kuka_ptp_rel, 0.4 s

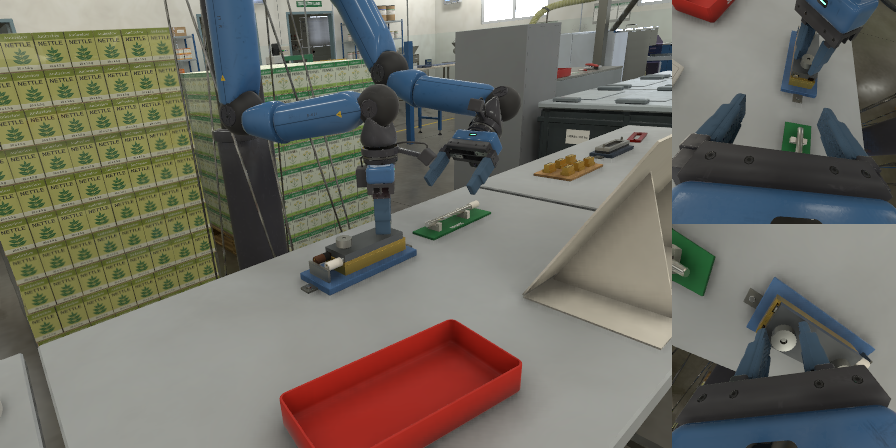R joints 5 -11 109 0 -98 157, 367 -241 71, 0 0 -100, 31 -95 0, 39. L joints -20 24 59 54 -89 82, 470 -116 124, -33 -74 -59, -91 40 0, 94. Torso joints 845. Base. Camera 667 -1016 390, -43 83 -35, 90 43 -8

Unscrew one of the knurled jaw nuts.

R: PTP_REL {A1 0.04, A2 -0.01, A3 0.08, A4 0.04, A5 -0.11, A6 8.99}
R: GRIP(19.9)
